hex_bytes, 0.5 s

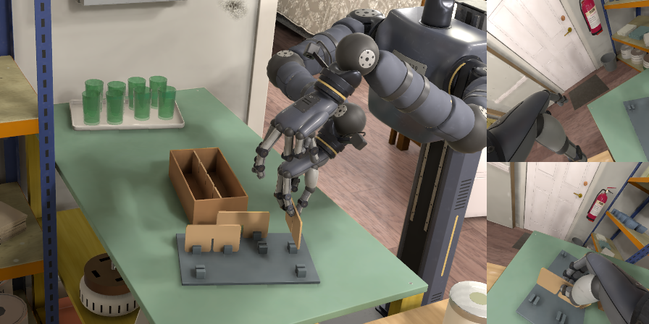R 184 828 1387, -1 97 -26, -97 -8 -24, 0, tips 16 40 124, 24 55 125, 6 53 125, -10 40 63, -21 39 57. L 134 617 1189, 0 100 0, 86 0 51, 96, tips 15 12 123, 23 -106 124, 6 -106 125, -10 -40 67, -22 -39 60. Base. Camera 1771, 4 46 89, 100 -9 0

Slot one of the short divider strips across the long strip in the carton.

4F693662F8E684B43CFFF8008008008008008008008008008017FF7CE7FD8017E3800800800800800800000800800800800800800800800800800800800800800800800800800
